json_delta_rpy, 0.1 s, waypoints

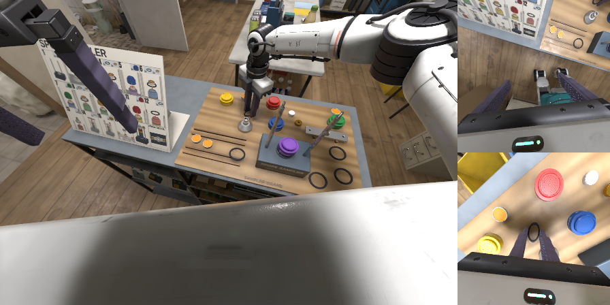R 589 -142 22, 0 0 -100, -90 -44 0, 31. L 301 197 307, 0 0 -100, 7 -100 0, 128. Base. Head -6 60. Camera 136 -7 487, 49 -5 -87, -10 -99 0

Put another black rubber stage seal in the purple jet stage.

{"right": {"position": {"x": -12.0, "y": -18.9, "z": 50.0}, "rotation": {"roll": 0.0, "pitch": 0.0, "yaw": -5.0}, "grip": 0.23}, "left": {"position": {"x": 0.2, "y": 0.1, "z": 0.5}}, "base": {"forward": -0.8, "left": 0.1, "turn_left": 0.0}, "head": {"pan": 0.2, "tilt": -0.4}}
